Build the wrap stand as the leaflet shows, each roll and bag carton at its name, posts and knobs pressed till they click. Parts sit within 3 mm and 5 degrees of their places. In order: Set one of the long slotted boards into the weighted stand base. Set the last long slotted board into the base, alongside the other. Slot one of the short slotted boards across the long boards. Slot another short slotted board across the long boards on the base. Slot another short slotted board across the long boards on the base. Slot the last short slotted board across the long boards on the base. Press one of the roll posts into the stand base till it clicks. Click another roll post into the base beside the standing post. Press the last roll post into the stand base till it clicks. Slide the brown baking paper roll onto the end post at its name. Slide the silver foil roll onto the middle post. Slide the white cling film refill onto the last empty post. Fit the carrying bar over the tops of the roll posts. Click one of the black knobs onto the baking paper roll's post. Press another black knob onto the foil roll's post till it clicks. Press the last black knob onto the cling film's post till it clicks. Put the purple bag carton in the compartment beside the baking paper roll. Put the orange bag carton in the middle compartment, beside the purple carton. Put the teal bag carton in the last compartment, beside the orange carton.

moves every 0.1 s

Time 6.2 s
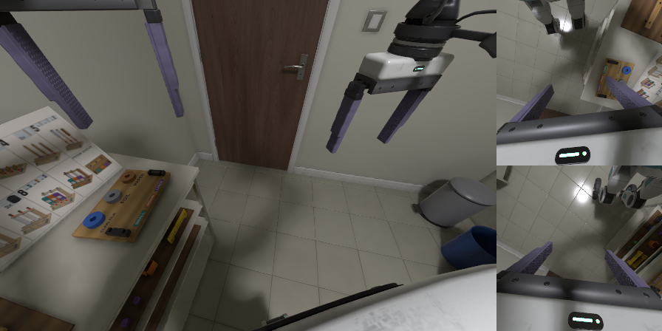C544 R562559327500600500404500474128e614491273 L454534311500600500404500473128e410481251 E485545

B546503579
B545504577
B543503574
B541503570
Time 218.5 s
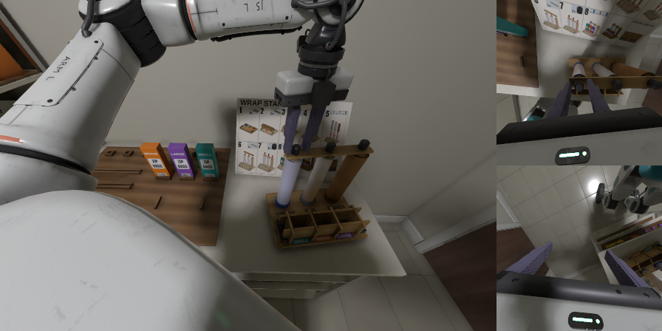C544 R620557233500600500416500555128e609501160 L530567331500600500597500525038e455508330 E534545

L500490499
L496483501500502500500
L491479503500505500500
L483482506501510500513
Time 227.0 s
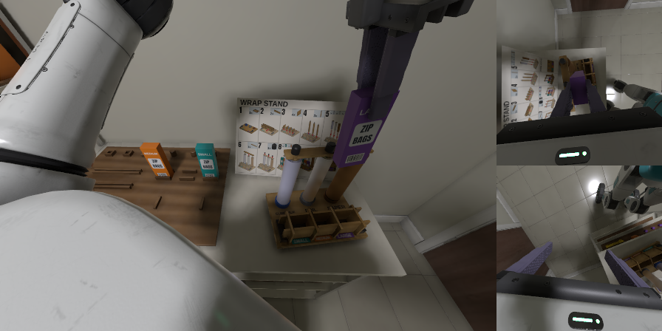C544 R620557233500600500416500555128e609501160 L555537319530595505511501401030e463497324 E534545

L526546489499500505500e529510497
L524547488499500506500
L524547489499499506500
L524547489499499506500
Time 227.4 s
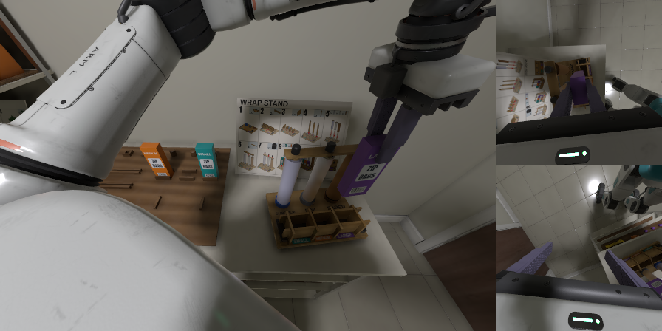C544 R620556233500600500416500555128e609501160 L566558314520598503511501401030e476503322 E534545

L523544490499499505500
L518539492500499504500
L512532495500500502500
L506524497500500501500
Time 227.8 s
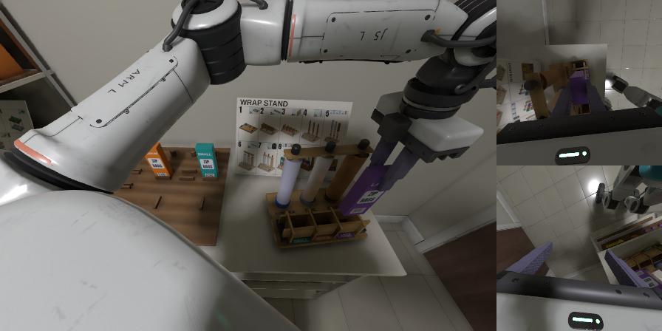C544 R620556233500600500416500555128e609501160 L572573311515599502512501401030e488510320 E534545

L502517499
L500508500
hold
hold
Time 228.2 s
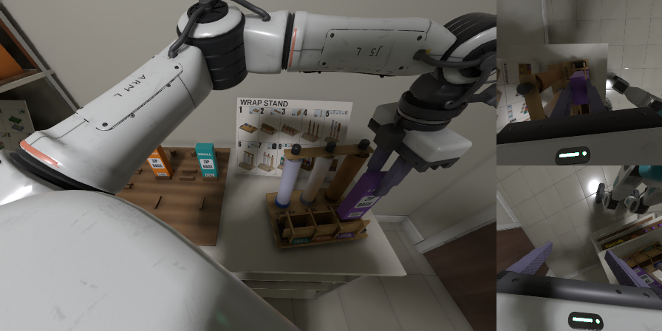C544 R620556233500600500416500555128e609501160 L573577311514599503512501401030e489512320 E534545

hold
L500502500499500500500
L500505500
L500508500
L500510500
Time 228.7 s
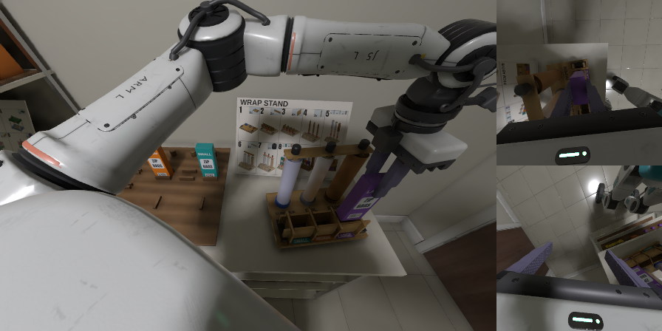C544 R620556233500600500416500555128e609501160 L573579311514599502512500401030e489513321 E534545

L500513500
L500515500
L500516500
L500517500
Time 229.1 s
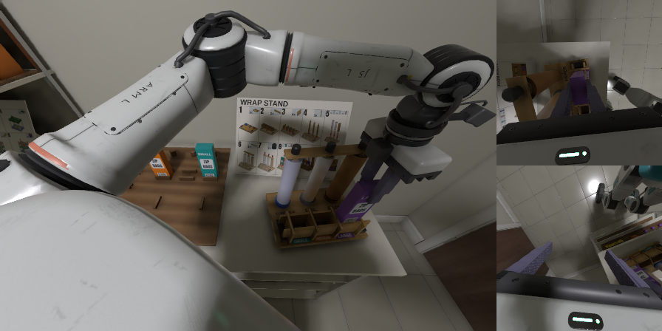C544 R620556233500600500416500555128e609501160 L573586311514599502512500401030e489516321 E534545

L499517500
L500517500
L500516500
L500513499
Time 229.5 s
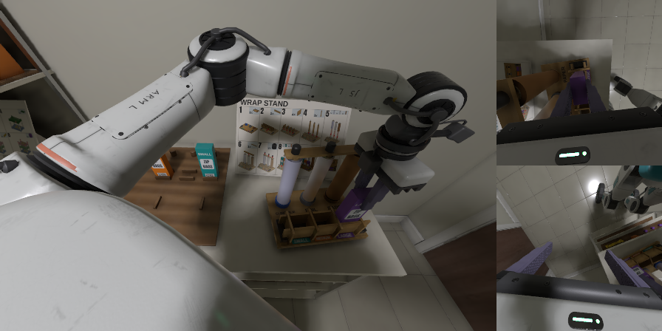C544 R620556233500600500416500555128e609501160 L573592311514599502512500401030e489520322 E534545

L500507500
L500502500
hold
hold
L500502500500500500517
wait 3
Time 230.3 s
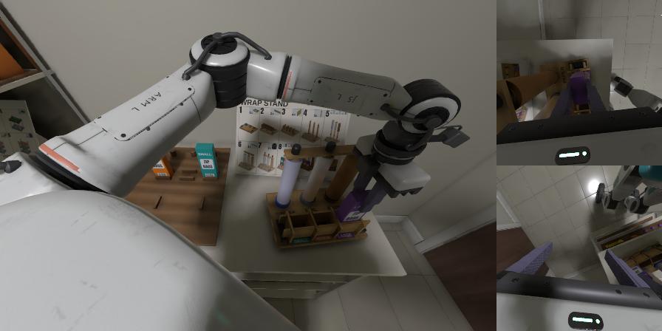C544 R620556233500600500416500555128e609501160 L573595311514599502512500401030e490521323 E534545

hold
hold
L499494500
L499484501
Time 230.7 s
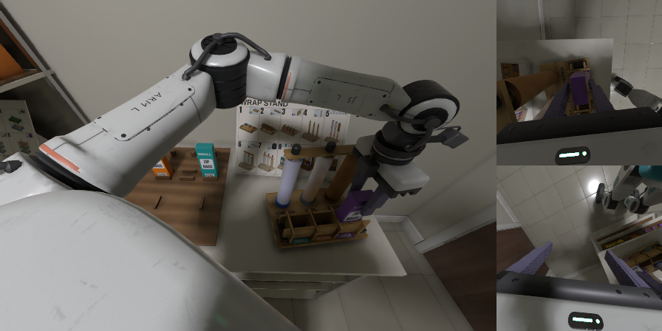C544 R620556233500600500416500555128e609501160 L573594311514599502512500401047e489521323 E534545

L499475501
L498469501
L493464502
L486460505
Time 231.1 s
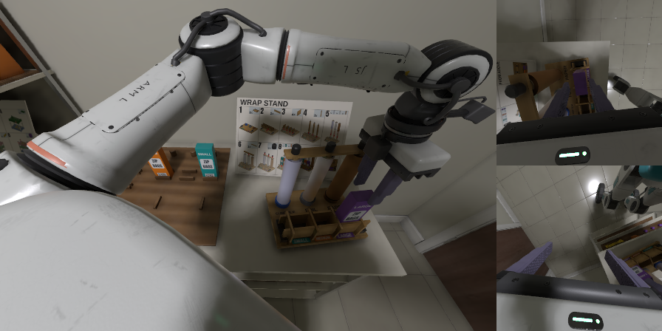C544 R620556233500600500416500555128e609501160 L571581311515599502512500401047e487515322 E534545

L478459508500501501504e479477503
L472458509
L466462511500501501500
L460469514
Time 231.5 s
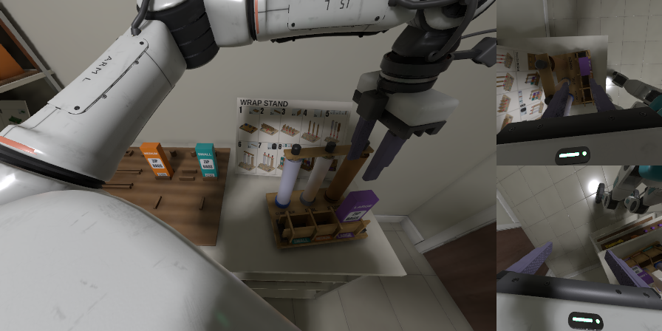C544 R620557233500600500416500555128e609501160 L559563315514599502511500401051e476505324 E534545

L455478516500501502500
L451489517
L449496517499501502500
L448499518499502502500
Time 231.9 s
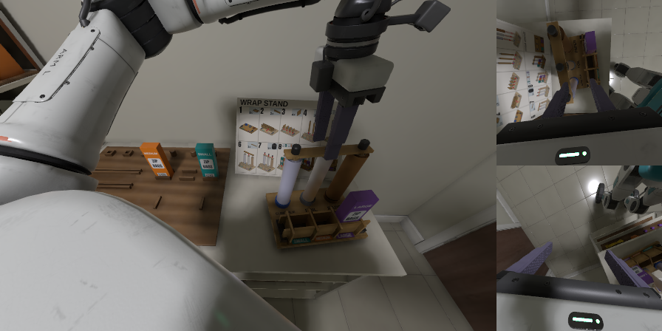C544 R620557233500600500416500555128e609501160 L538557322513599502510500400051e456504329 E534545

L448502518500502503500
L449505518500501503500e455507502
L449507518e454509499
L449509517500501502500e455514498
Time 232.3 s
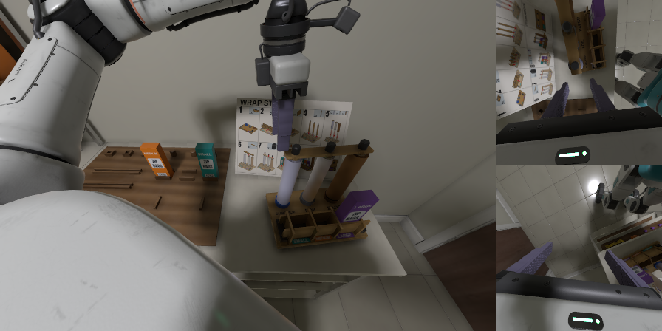C544 R620557233500600500416500555128e609501160 L518558329511599501508501400051e435508330 E534545

L449511517500502502500e458517496
L450513518499501502500e458518493
L450513517499501502500e460518490
L451513517500501502500e462517487
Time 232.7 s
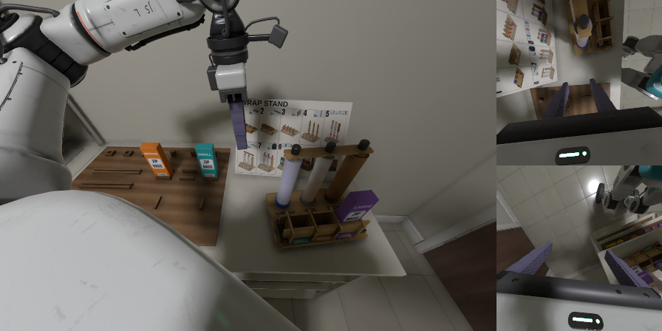C544 R620557233500600500416500555128e609501160 L493564337509600500505500400051e415517326 E534545

L450513517500501503500
L450513517
L450513518500501502500
L450513517500502502500
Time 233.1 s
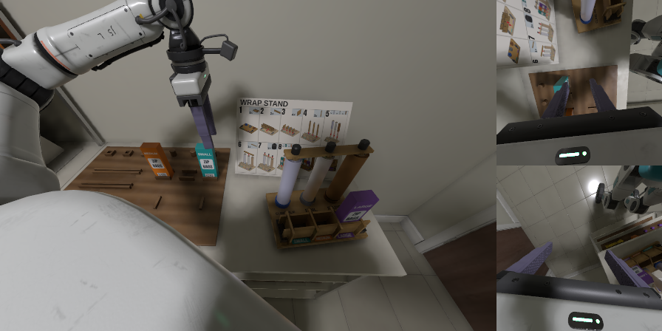C544 R620557233500600500416500555128e609501160 L474569343507600500504500400051e400525319 E534545

L450513517
L450513518501501502500
L451513518501501502500
L451513517500501502500
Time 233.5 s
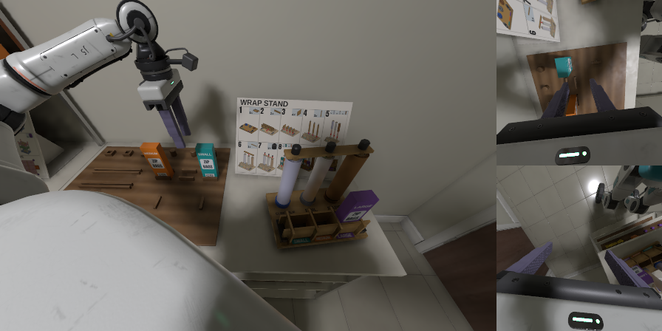C544 R620557233500600500416500555128e609501160 L449576352505600500502500400051e389533309 E534545

L450513517500501502500
L450513518500501503500
L451512517
L454512516501501502500
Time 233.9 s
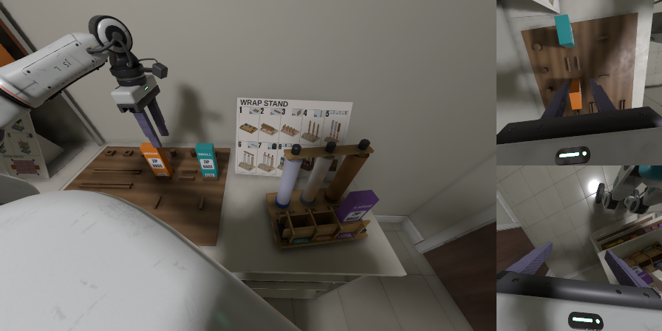C544 R620557233500600500416500555128e609501160 L427581359502600499500499400051e383537302 E534545

L461510514
L473507510501501501500
L485504506
L494501502500500501500
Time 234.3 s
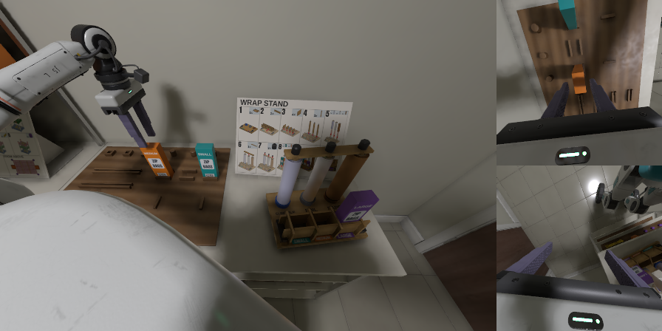C544 R620557233500600500416500555128e609501160 L414585363501600500499500400051e381538298 E534545

hold
hold
hold
L500508500500500500497
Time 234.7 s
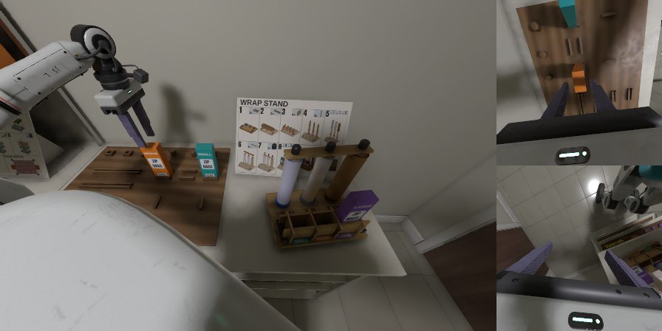C544 R620557233500600500416500555128e609501160 L414585363501600500499500400051e381538298 E534545

L500517501500500500496
L500522500
L500523500500500500497
L500521500
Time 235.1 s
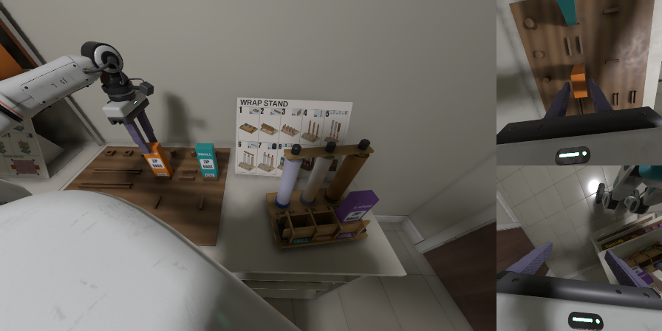C544 R620557233500600500416500555128e609501160 L414593363500600500499500400044e380539297 E534545

L501517500500500500497
L500510499
L500504500500500500497
hold
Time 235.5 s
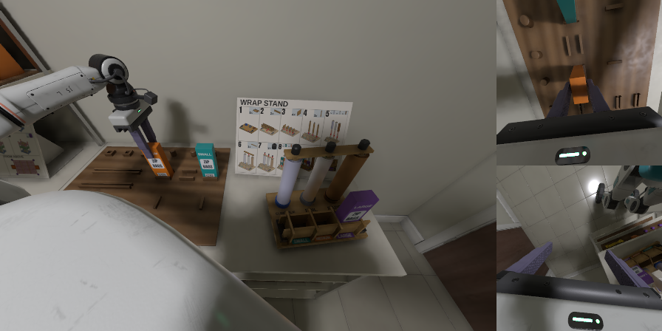C544 R620557233500600500416500555128e609501160 L414598363500600500499500400038e380539297 E534545

L500500500500500500497
L500500500
L500500500500500500497
hold
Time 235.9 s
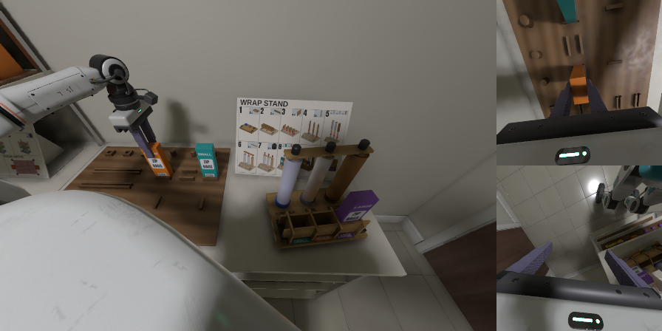C544 R620557233500600500416500555128e609501160 L414598363500600500499500400032e380539297 E534545

L500500500500500500497
hold
hold
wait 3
L500490500
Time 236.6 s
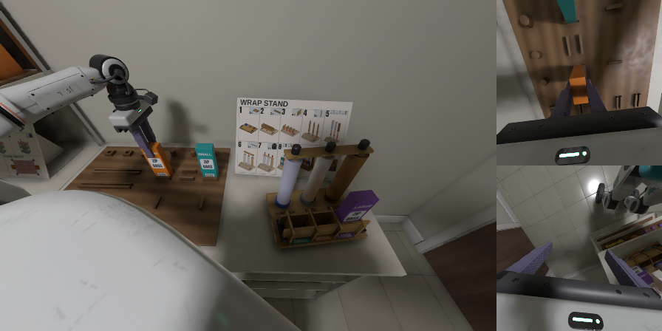C544 R620557233500600500416500555128e609501160 L414598363500600500499500400030e380539297 E534545

L500480500
L503473498
L509471493
L522477483
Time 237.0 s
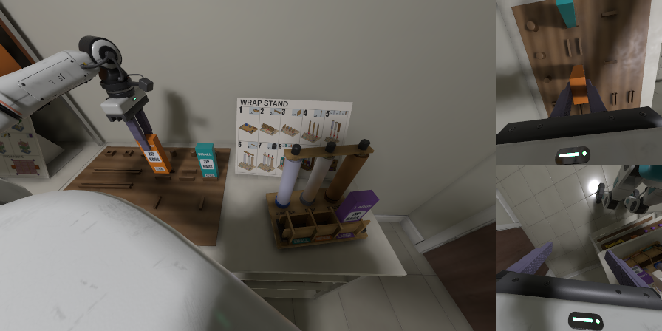C544 R620557233500600500416500555128e609501160 L415588362500600500499500400030e381538298 E534545

L534486474500499500500
L540491470
L543493468500499500500
L546494470
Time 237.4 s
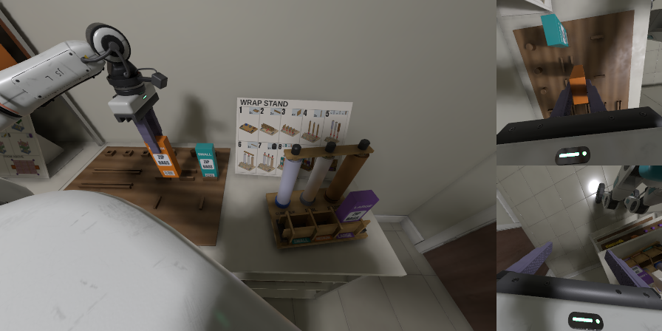C544 R620557233500600500416500555128e609501160 L432583350500600501500501400030e381538299 E534545

L548493473499498499500
L550494475
L551494477499499499500
L551493479499499499500e526486528
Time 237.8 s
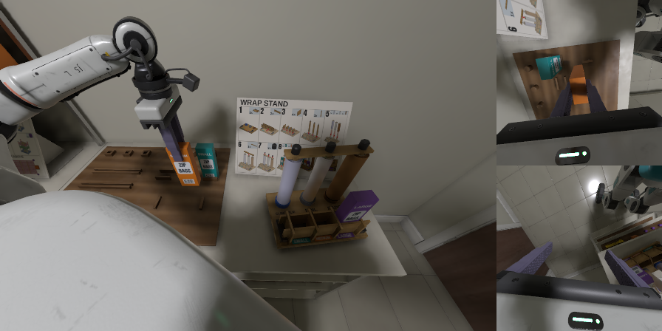C544 R620557233500600500416500555128e609501160 L454580339500600501502501400030e388534309 E534545

L551493480500498499500e530481528
L551493480e534482528
L551493479499499500500e540484529
L551494479499499500500e543484527
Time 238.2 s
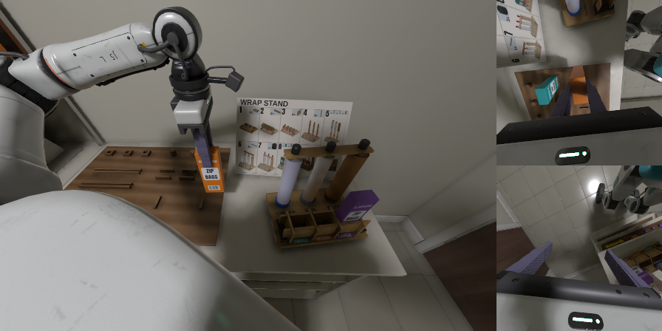C544 R620556233500600500416500555128e609501160 L476577330500600500505500400030e404526322 E534545

L551494480500498499500e545482522
L551493479
L551493480500499499500
L550493480500499499500
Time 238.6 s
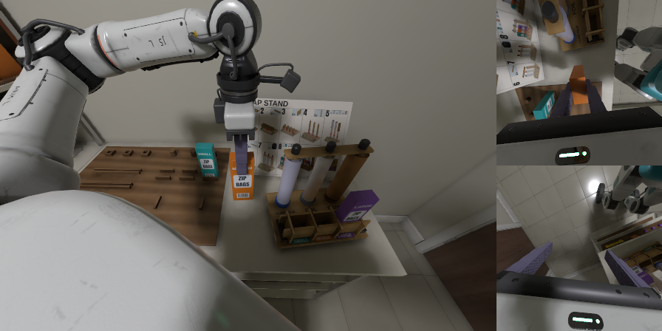C544 R620556233500600500416500555128e609501160 L499574322500600501507501400030e425519331 E534545

L550494480500498499500
L551494479e553484502
L551495480500499499500
L551497482500499499500
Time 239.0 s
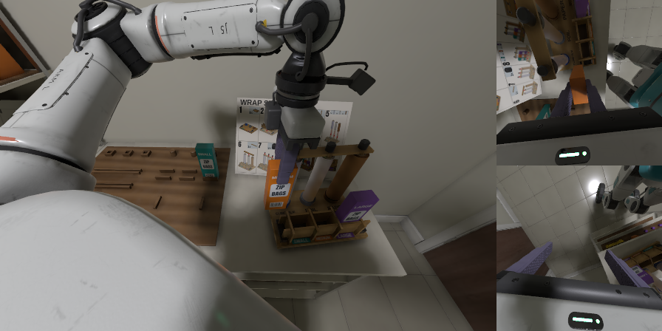C544 R620556233500600500416500555128e609501160 L521571313500600501509501400030e449512333 E534545

L552500486500499500500
L554500491500499499500
L553501495500498499500
L545505498
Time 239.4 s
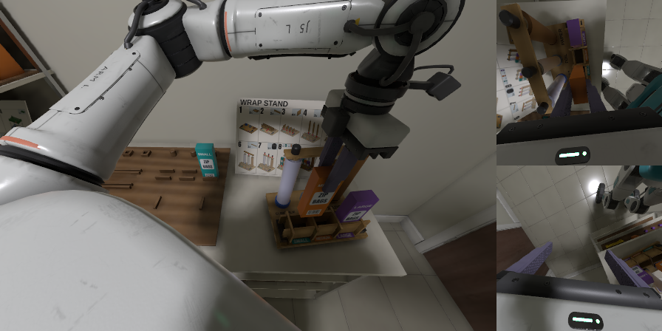C544 R620557233500600500416500555128e609501160 L544571308500600500511500401030e472511328 E534545

L536508500
L521512501
L508514501
L502510502
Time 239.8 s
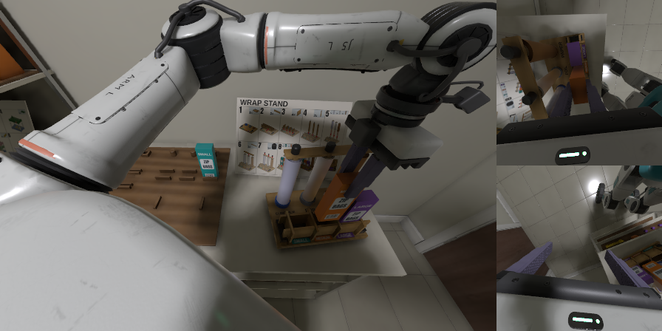C544 R620557233500600500416500555128e609501160 L555576308500600500512500401030e482514325 E534545

hold
hold
hold
L499503500
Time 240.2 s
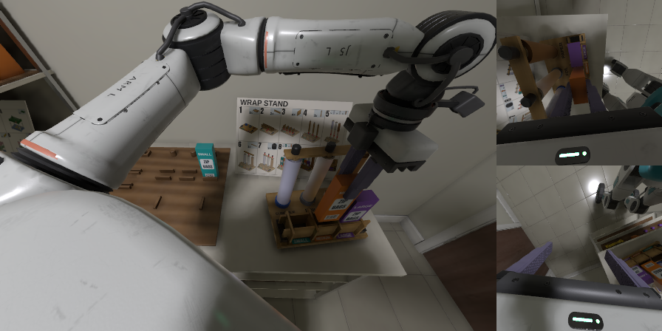C544 R620556233500600500416500555128e609501160 L555577309500600500512500401030e482515325 E534545

L499506500
L499508500
L500509500
L500513500
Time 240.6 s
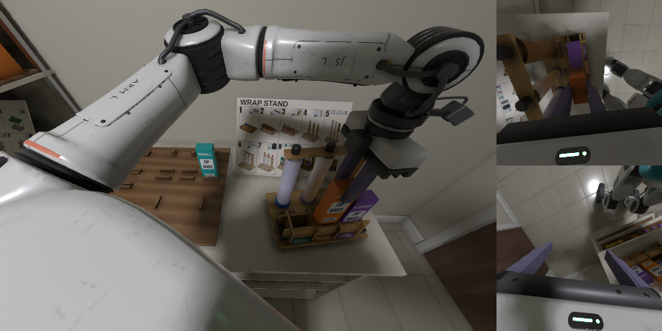C544 R620556233500600500416500555128e609501160 L555581308500600500512500401030e481516326 E534545

L500515500
L500516500
L500517500
L500517500
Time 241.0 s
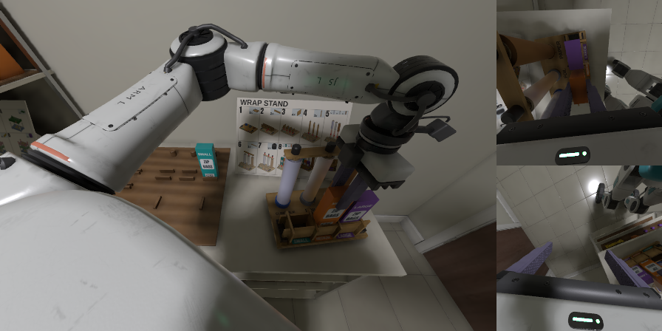C544 R620556233500600500416500555128e609501160 L555589308500600500512500401030e482520327 E534545

L500516500
L499515500
L500513500
L500508500
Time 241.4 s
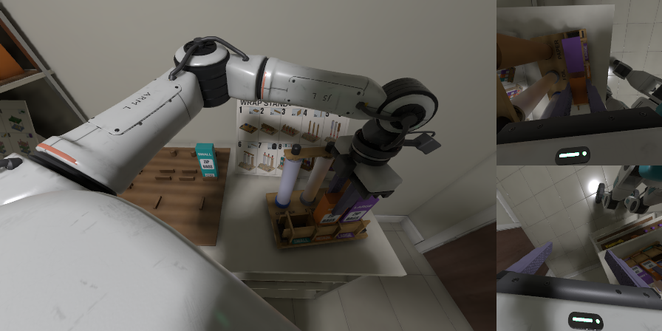C544 R620556233500600500416500555128e609501160 L555595308500600500512500401031e482523327 E534545

hold
hold
L500501500500500500516
hold
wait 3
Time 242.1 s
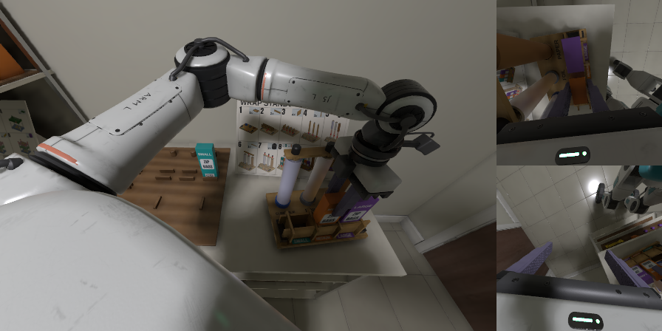C544 R620557233500600500416500555128e609501160 L555595308500600500512500401046e482523327 E534545

hold
L500494500
L500485501
L499475501
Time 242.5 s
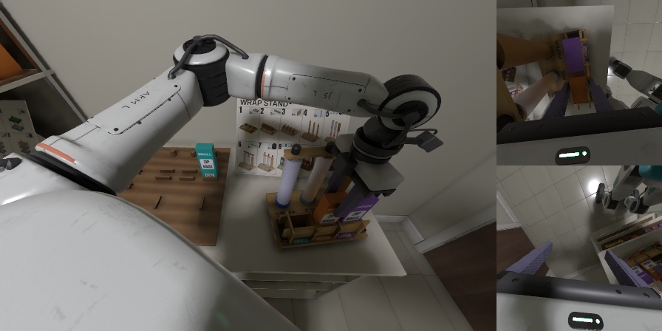C544 R620556233500600500416500555128e609501160 L555593308500600500512500401047e482522327 E534545

L497468501e496481497
L492463505
L485461510500501500500
L478459514500501500504
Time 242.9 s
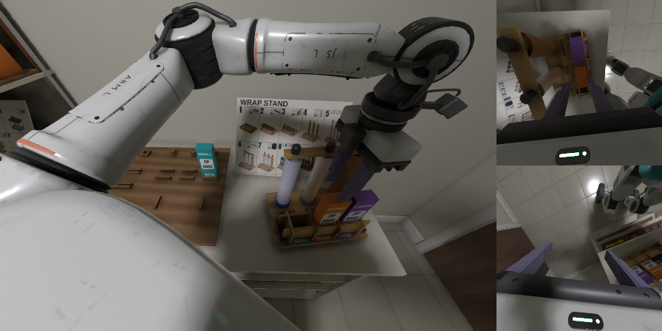C544 R620556233500600500416500555128e609501160 L551577311501600501511500401047e477514327 E534545

L473458516500501500500
L468461519
L463468522500502501500
L458478524
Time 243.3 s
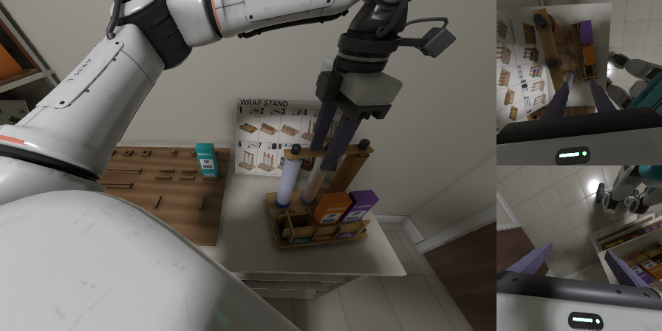C544 R620556233500600500416500555128e609501160 L537560319501600501509501400051e463508329 E534545

L455490527500502501500
L454501528
L454509528500502501500
L454515527e453512502
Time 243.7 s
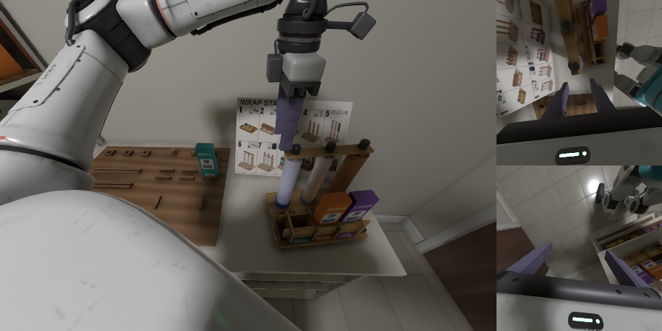C544 R620556233500600500416500555128e609501160 L517559331501600501506501400051e444511332 E534545

L455518526500502500500
L457520526
L457521527500501501500
L456521527500502501500
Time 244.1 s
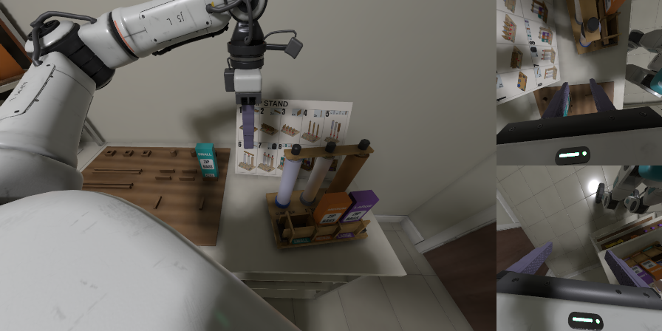C544 R620557233500600500416500555128e609501160 L497568342501600500504500400051e424519331 E534545

L456521526500502501500
L456521526
L457521526500501501500
L458520526500502500500
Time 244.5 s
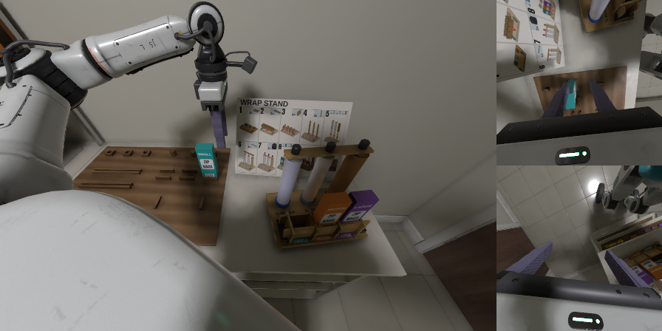C544 R620557233500600500416500555128e609501160 L478577353501600500502500400051e409527326 E534545

L459519525500502500500
L465516521
L476512515501501501500
L487507508
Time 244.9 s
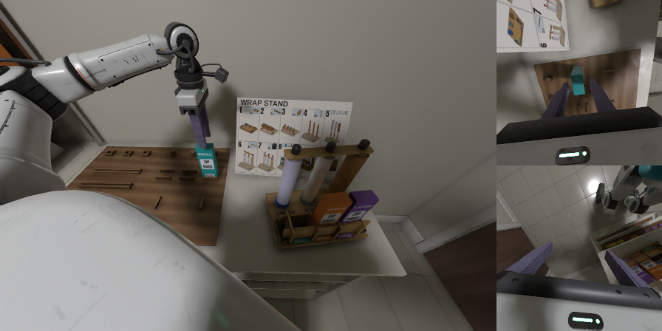C544 R620556233500600500416500555128e609501160 L463584362501600500499500400051e401531321 E534545

L495502503
L499500501
hold
hold
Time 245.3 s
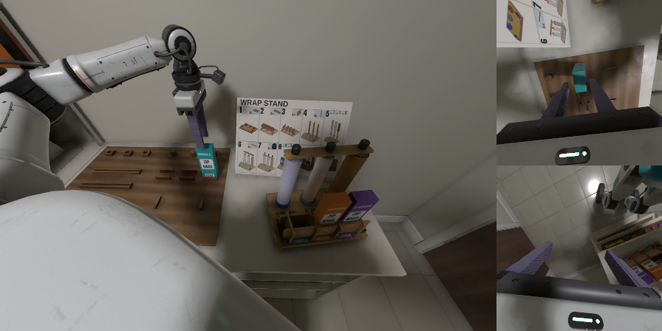C544 R620557233500600500416500555128e609501160 L461585363500600500499500400051e400531320 E534545

L500508500500500500497
L500517500500500500496
L500522500e496501497
L500523499
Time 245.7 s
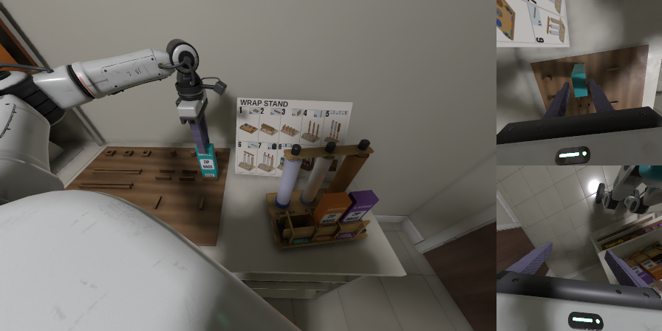C544 R620557233500600500416500555128e609501160 L461592363500600500499500400047e400532320 E534545

L500520499500500500497
L500517500
L500510500500500500497
L500504500
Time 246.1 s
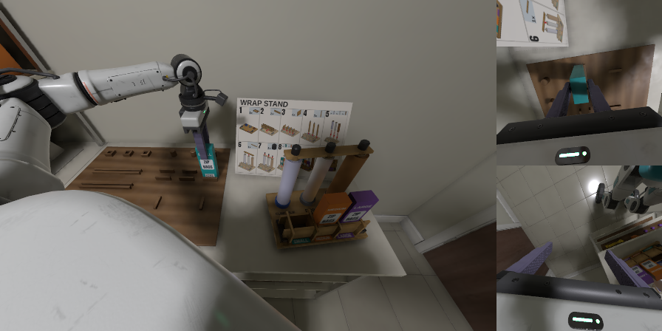C544 R620557233500600500416500555128e609501160 L461598363500600500499500400041e400534320 E534545

L500501500500500500497
hold
L500500500500500500497
hold
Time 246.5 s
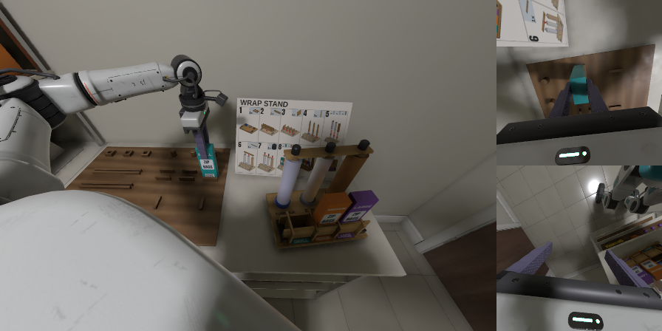C544 R620557233500600500416500555128e609501160 L461599363500600500499500400035e400534320 E534545

L500500500500500500497
hold
L500500500500500500497
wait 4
L500491500
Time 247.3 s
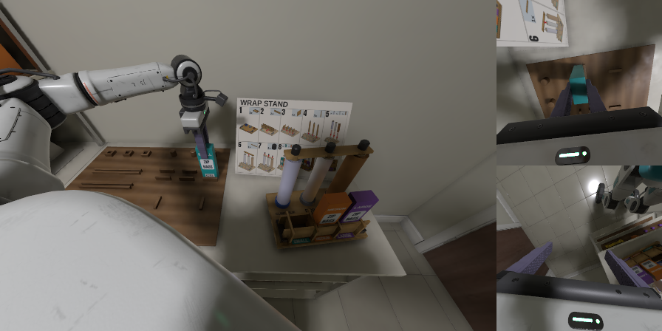C544 R620557233500600500416500555128e609501160 L461599363500600500499500400030e400534320 E534545

L500482500
L502474499
L505470494
L514472483500499500500
